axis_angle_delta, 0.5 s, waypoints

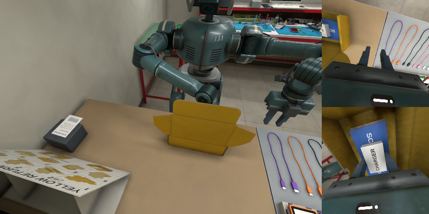R 477 35 51, 1 0 -100, 100 1 1, 51. L 463 285 174, -1 0 -100, 0 100 0, 30. Base. Camera 901 -9 606, -68 -20 -71, -26 97 -2

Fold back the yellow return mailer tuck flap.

right position: 0.0 -0.3 4.2; rotation: -0.02 -0.01 1.00 1.0; gripper: 6.6
left position: 2.2 -2.2 8.8; rotation: -1.00 0.00 0.01 6.5; gripper: 0.0
base: 0.0 0.0 0.0
